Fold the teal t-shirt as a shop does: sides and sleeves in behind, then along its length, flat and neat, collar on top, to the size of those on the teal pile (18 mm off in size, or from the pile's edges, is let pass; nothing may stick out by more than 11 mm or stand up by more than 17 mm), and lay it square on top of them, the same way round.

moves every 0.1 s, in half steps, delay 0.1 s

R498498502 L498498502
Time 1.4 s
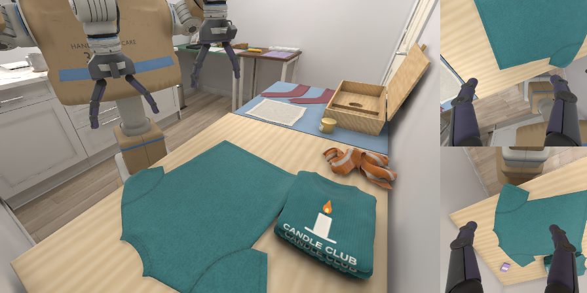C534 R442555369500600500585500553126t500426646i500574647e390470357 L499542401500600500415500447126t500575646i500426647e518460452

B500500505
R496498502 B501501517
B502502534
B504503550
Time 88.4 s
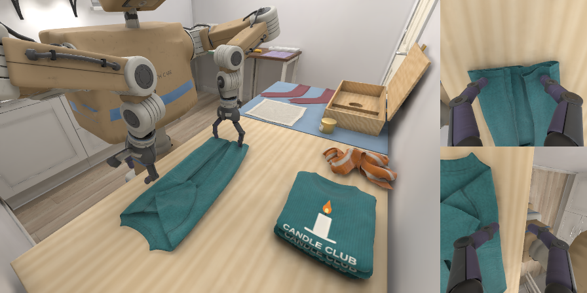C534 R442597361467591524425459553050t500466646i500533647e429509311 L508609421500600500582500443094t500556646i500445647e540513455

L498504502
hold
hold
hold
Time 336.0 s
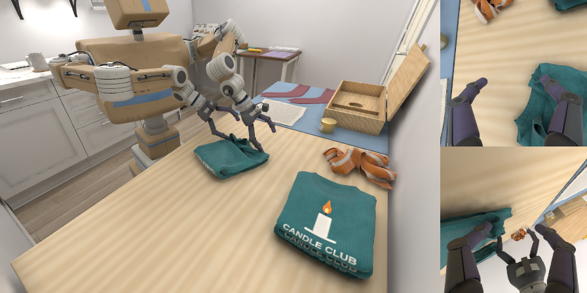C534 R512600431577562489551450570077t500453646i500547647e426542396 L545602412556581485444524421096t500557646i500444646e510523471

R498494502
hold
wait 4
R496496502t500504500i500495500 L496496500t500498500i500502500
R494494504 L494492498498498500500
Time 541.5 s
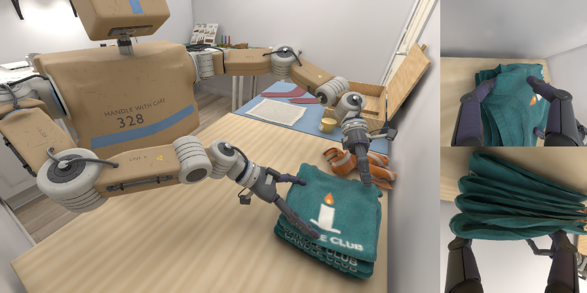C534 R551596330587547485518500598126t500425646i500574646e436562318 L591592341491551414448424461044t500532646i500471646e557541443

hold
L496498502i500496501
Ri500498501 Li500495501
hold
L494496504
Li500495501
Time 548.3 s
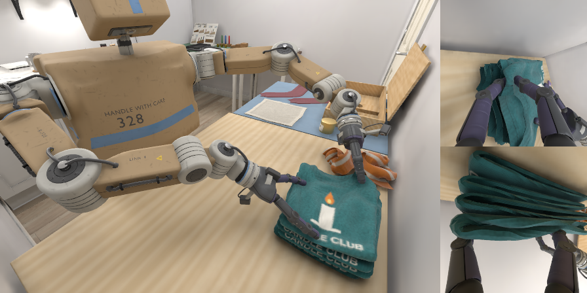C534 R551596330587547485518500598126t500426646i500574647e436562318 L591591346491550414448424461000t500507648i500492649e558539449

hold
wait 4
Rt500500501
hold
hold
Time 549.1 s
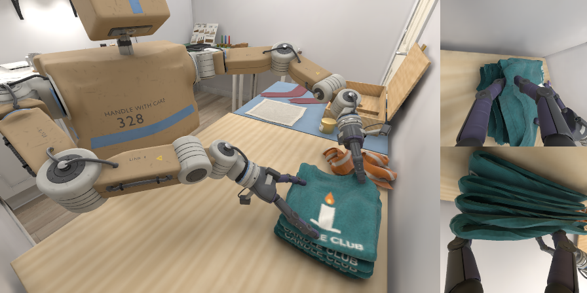C534 R551596330587547485517499598126t500425646i500574647e436562318 L591592346491550414448424461000t500507648i500492649e558539449

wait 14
Rt500500499
hold
hold
L498494500
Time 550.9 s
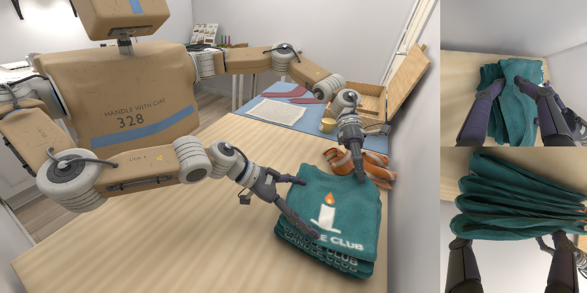C534 R551596330587547485518500598126t500425645i500574647e436562318 L591592346491550414448424461000t500507648i500492649e558539449

hold
Rt500500501 L500494498
L502496496
L504496494
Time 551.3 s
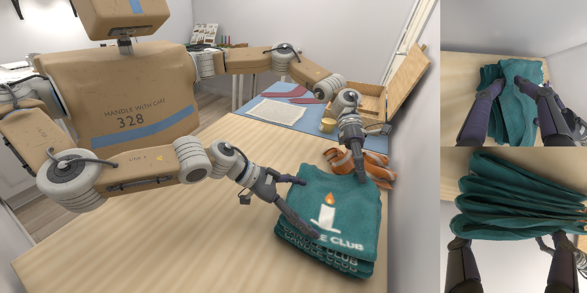C534 R551596330587547485518500598126t500425646i500574647e436562318 L591591346491550414448424461000t500507648i500492649e558539448

L504494496
L504494496
L502496496
L502496494
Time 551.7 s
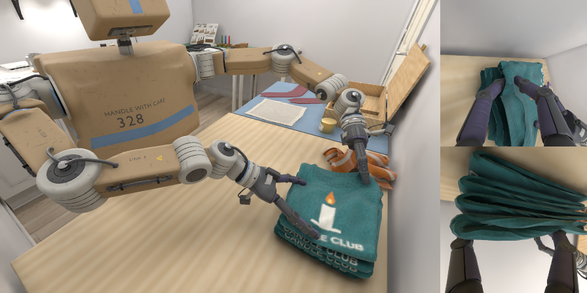C534 R551596330587547485518500598126t500425646i500574647e436562318 L593591345490551414448424461000t500507648i500492649e557540446

L502496496
L502496496
L502498496
L500498496
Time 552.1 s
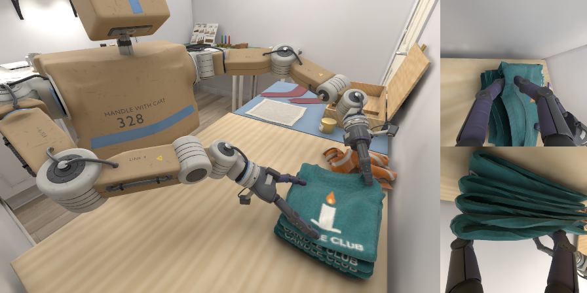C534 R551596330587547485518500598126t500425646i500574647e436562318 L594591343490550414448424461000t500507648i500492649e557541444

L502498496
L502498494
L500500496
L498500498
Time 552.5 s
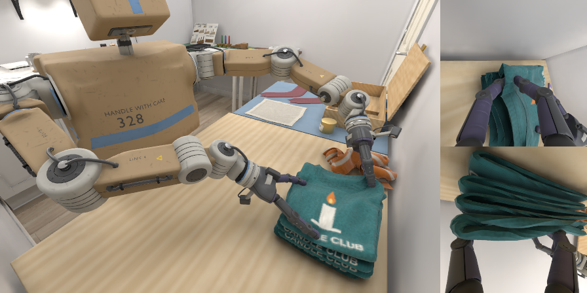C534 R551596330587547485518499598126t500425646i500574647e436562318 L595591342490551414448424461000t500507648i500492649e557542442

L498498498
Rt500501499
hold
hold
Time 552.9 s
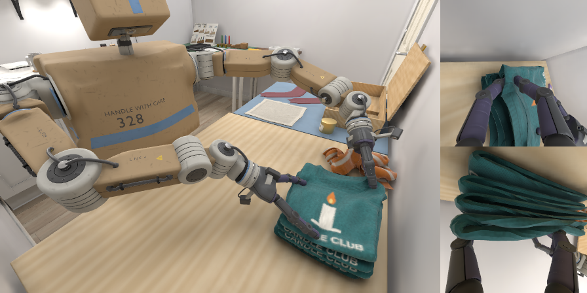C534 R551596330587547485518499598126t500426646i500574647e436562318 L595592342490551414448424461000t500507648i500492649e557542441

L498496502
hold
Rt500499501
hold
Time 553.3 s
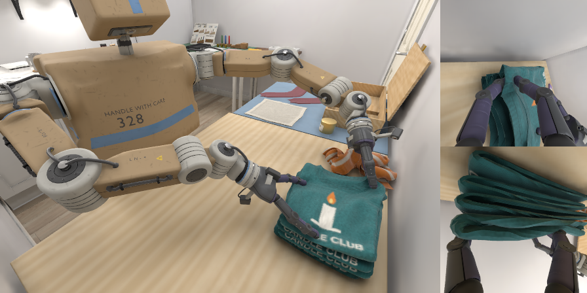C534 R551596330587547485518499598126t500426645i500574647e436562318 L596592342490551414448424461000t500507648i500492649e557542441

L496498500
L496500500498498498500
L496502500
L496502502
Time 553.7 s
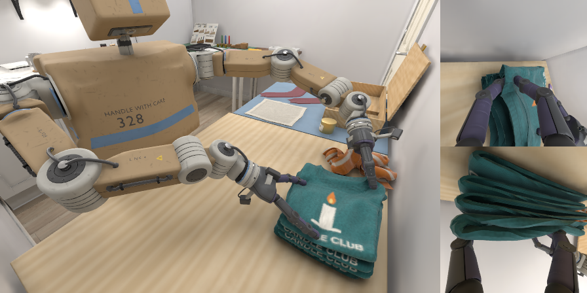C534 R551596330587547485518499598126t500425646i500574647e436562318 L595592342491550414448424461000t500507648i500492649e557543442

Lt500491496
Rt500501500 Lt500495497i500508496
L494494502t500501498i500501498
Lt500506498i500496498
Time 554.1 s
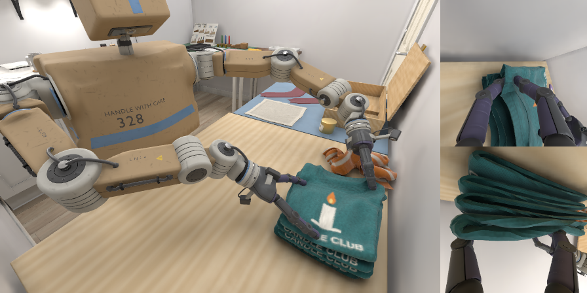C534 R551596330587547485518499598126t500426646i500574647e436562318 L595593342491550414448424461000t500508647i500492648e557543442

L494492502
Lt500508499i500492499
L496492502t500507500i500492500
L496492502i500494500
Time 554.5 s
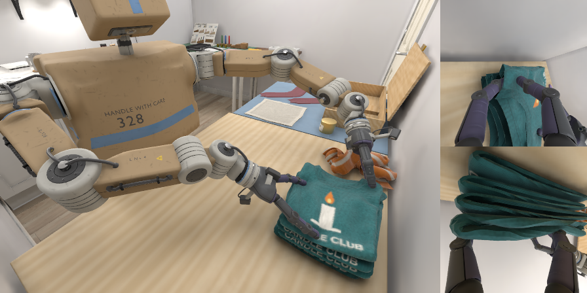C534 R551596330587547485518499598126t500426646i500574647e436562318 L595592342492550414448424461013t500515646i500486646e557542442

L494492502t500504500i500495500
Ri500499501 L494494502t500503500
L496494502t500504500i500495500
L496492502
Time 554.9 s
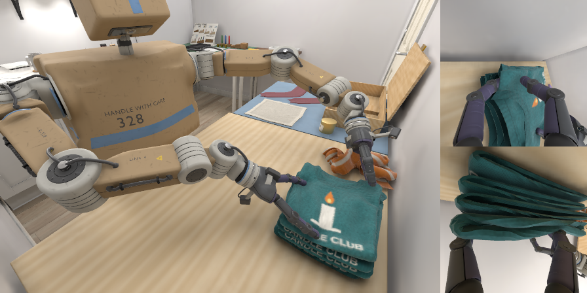C534 R551596330587547485518500598126t500426646i500574647e436562318 L595592342492550414448424461024t500521646i500480646e557542443

Rt500499500 L496492502t500505500i500495500
L498492506
L500492508t500505500i500495500
Ri500498500 L500492508
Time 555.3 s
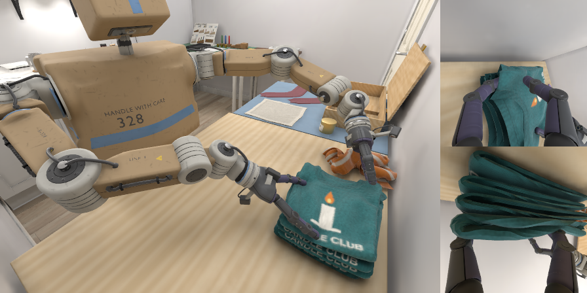C534 R551596330587547485518499598126t500425646i500574647e436562318 L595591343492550414448424461034t500526646i500475646e557541443

Rt500501500 L502492508
L503494510
L507496514
L509496515
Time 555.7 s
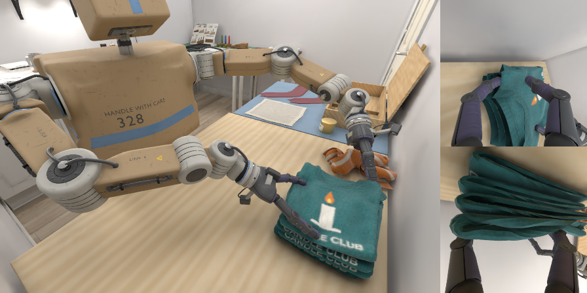C534 R551596330587547485518500598126t500426646i500574646e436562318 L596590344492550414448424461040t500529646i500472646e557541444

L509496515
L507496512
L505494512
L503494510
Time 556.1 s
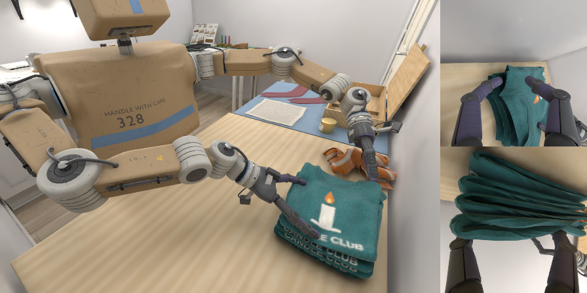C534 R551596330587547485518500598126t500426646i500574646e436562318 L599590347492550414448424461040t500529646i500472646e557541445

Ri500498501 L502496506
hold
hold
hold
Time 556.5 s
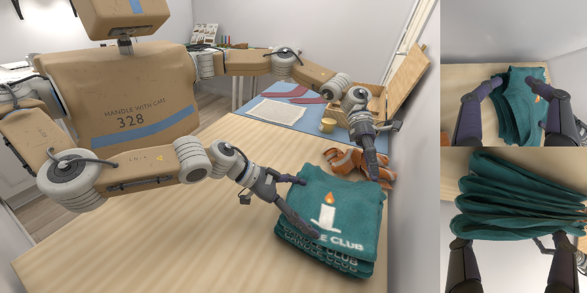C534 R551596330587547485518500598126t500425646i500574646e436562318 L600590348492550414448424461040t500529646i500472646e557542445

hold
hold
Rt500499500
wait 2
Rt500501500
Ri500498501 Lt500502500i500498500
hold
L496494500500500498500
L498494498500500496500
L498494496498500496500
L500492494498500494500
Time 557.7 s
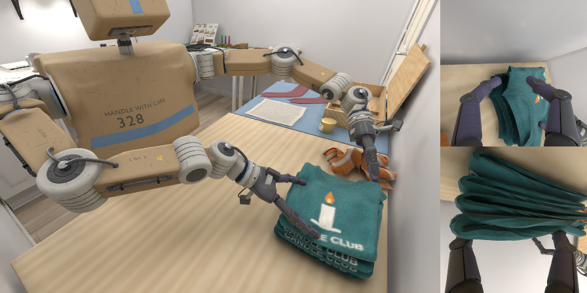C534 R551596330587547485518500598126t500426646i500574647e436562318 L600590348492550414447425461044t500530646i500470647e557541445

L500492492498500494500
L501492490498500494500
L501492490498500494500
L501492490498498494500
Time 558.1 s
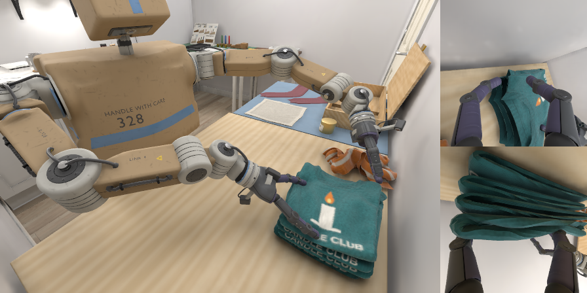C534 R551596330587547485518499598126t500426646i500574647e436562318 L601589346494549413444427462044t500530646i500470647e557542443

L499492490500498494500
L499492488500500494500
L499492488498500494500
Ri500498501 L499494488498500494500
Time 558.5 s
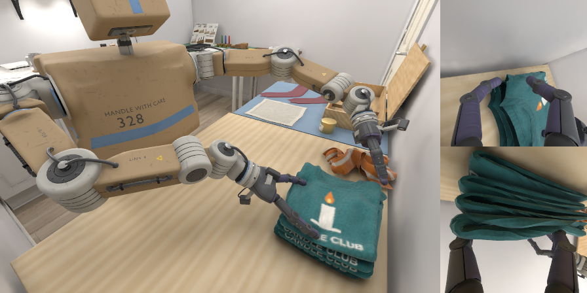C534 R551596330587547485518500598126t500426646i500574647e436562318 L602588343497549413441429462044t500530646i500470647e557542441

L499494488498500494500
L497494486498500494500
L495494484
L491494481
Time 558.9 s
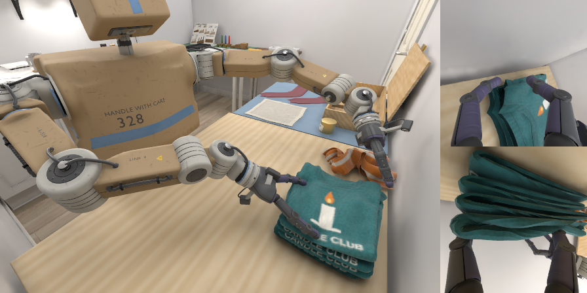C534 R551596330587547485518499598126t500426646i500574647e436562318 L603587340498548412438431463044t500530646i500470647e556542438

L489496481500498498500
L487494481
L489494483
L491494487
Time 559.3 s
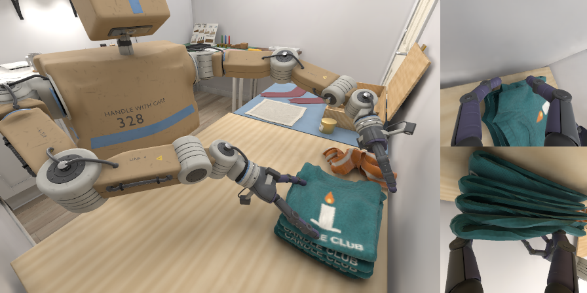C534 R551596330587547485518499598126t500426646i500574647e436562318 L601587336499548412438431463044t500530646i500470647e555542435

L489496489
L490500493
L490506497
L492510500
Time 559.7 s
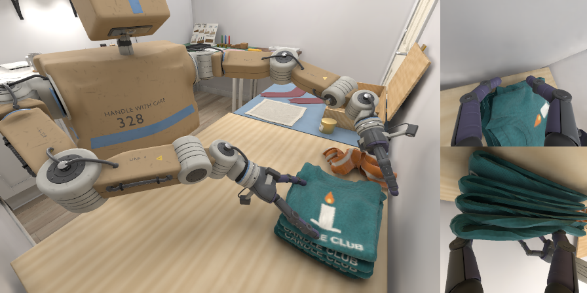C534 R551596330587547485518499598126t500426646i500574647e436562318 L600588334499548412438431463044t500530646i500470647e555543434

L494514500
L492512500
L492508500
L492504502
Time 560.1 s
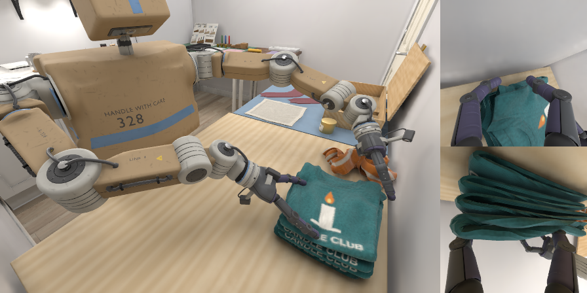C534 R551596330587547485518499598126t500426646i500574647e436562318 L600591333499548412438431463044t500530646i500470647e554545433

L490502501
L488500503
L488498505
Rt500500501 L487498509
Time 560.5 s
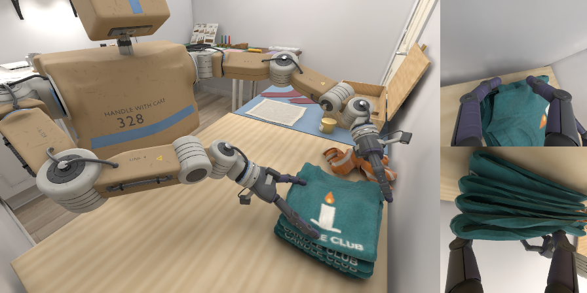C534 R551596330587547485518499598126t500426646i500574647e436562318 L598592333500548412438431463044t500530646i500470647e555544435

L485498509
L485498509
L485496509
Rt500500499 L485496509
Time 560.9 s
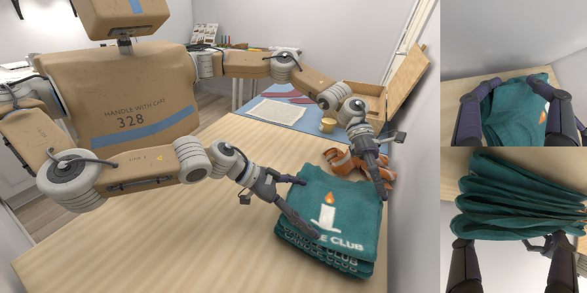C534 R551596330587547485518499598126t500425647i500574647e436562318 L596592335500548412438431463044t500530646i500470647e556543438

L487496509
hold
L494498504
L494498504
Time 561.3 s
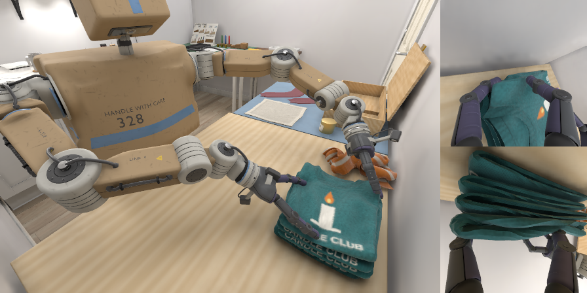C534 R551596330587547485518499598126t500425646i500574647e436562318 L595592336500548412438431463044t500530646i500470646e556542440

hold
L496496502
Ri500498500
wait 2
L498496500
L500496500i500499500
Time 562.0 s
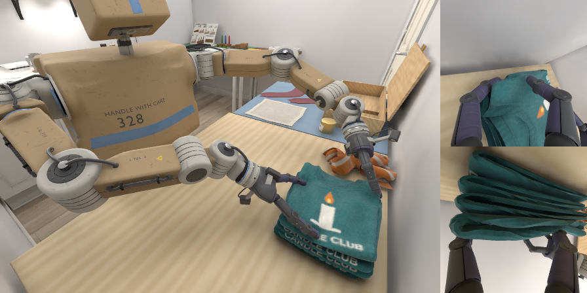C534 R551596330587547485518500598126t500425646i500574646e436562318 L595592336500548412438431463044t500530646i500471646e556542440

Ri500498501 L502498500
L504498502
L506496502
L508496502
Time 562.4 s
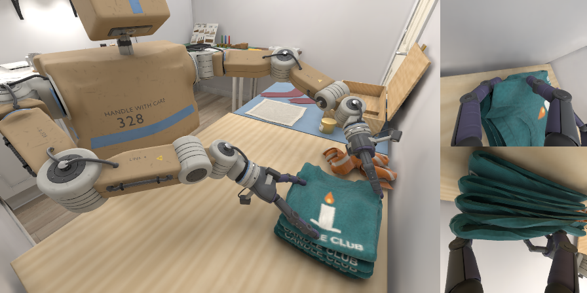C534 R551596330587547485518500598126t500425646i500574646e436562318 L596593337500548412438431463044t500530646i500470646e556543439

L508496504
L508496506
L510494509
L511494509
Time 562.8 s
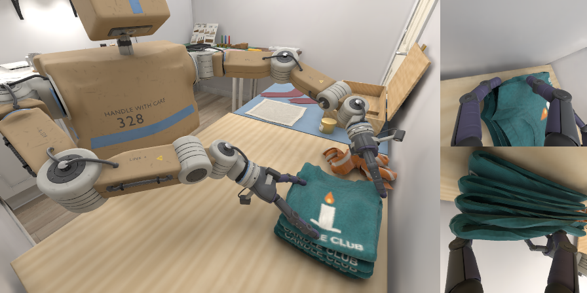C534 R551596330587547485518500598126t500425646i500574646e436562318 L599593337499548412438431463044t500530646i500470646e556544439

Ri500498501 L513494511
Ri500498502 L511492511502502498500
L509490511502506496500
L504490506504508492500
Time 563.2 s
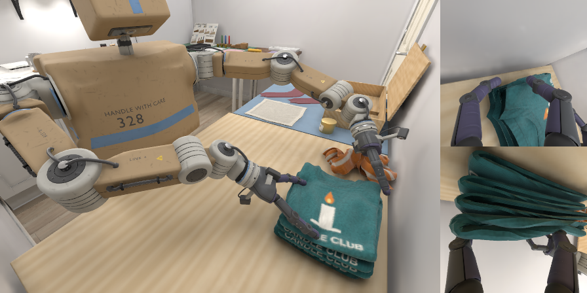C534 R551596330587547485518500598126t500425646i500574647e436562318 L602592339499549413437432463044t500530646i500470646e556545437

Ri500498501 L498490502505510490500t500503500i500497500
L494488502505510488500t500506500i500494500
L494486504507510488500
Ri500498500 L492484506507510490500
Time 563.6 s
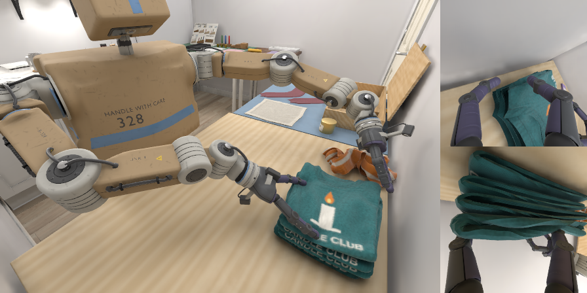C534 R551596330587547485518499598126t500425646i500574647e436562318 L603591340496552415430438465052t500534646i500466646e555543434

L492486506507510490500
L492486506507512488500
L490484505507512488500
L488484505507510490500
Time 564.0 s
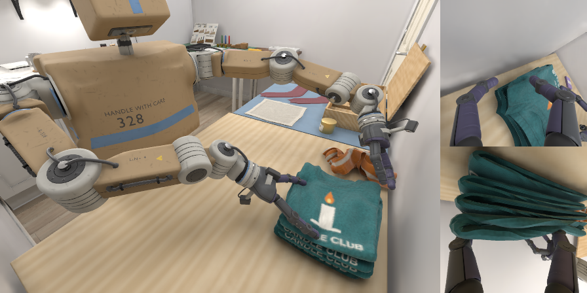C534 R551596330587547485518499598126t500425646i500574647e436562318 L602588340493556418423445469055t500536646i500464646e554541432

L488484507505510490500
L490486505505510490500
L492490504504508492500
L492492502
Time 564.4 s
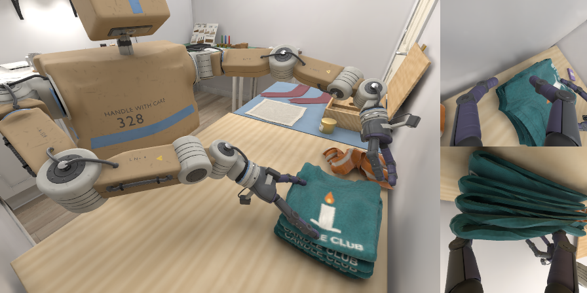C534 R551596330587547485518500598126t500425646i500574647e436562318 L601586341492560420417452472056t500536646i500464646e553539431

hold
Ri500499501
hold
hold
hold
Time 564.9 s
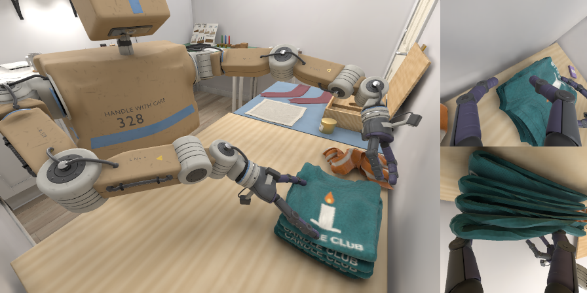C534 R551596330587547485518499598126t500425646i500574647e436562318 L601586341491560421416452473056t500536646i500464646e553539431

Ri500498500
L492496504
hold
L492496504
hold
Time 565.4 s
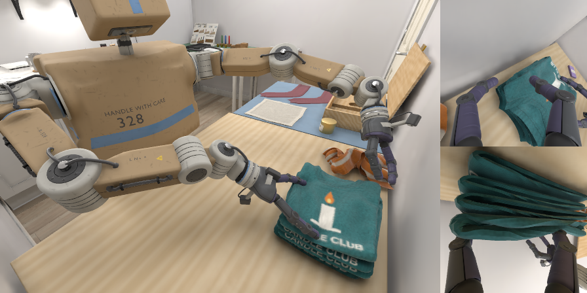C534 R551596330587547485518499598126t500425646i500574646e436562318 L600586341491560421416452473056t500536646i500464646e553538432

hold
L492494498
L490494493
L487492487
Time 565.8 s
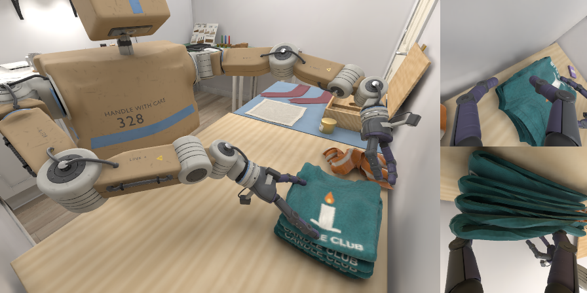C534 R551596330587547485518500598126t500425646i500574646e436562318 L600586341491560421416452473056t500536646i500464646e553538431

L485492485
L483492483
L483492483
L481494481
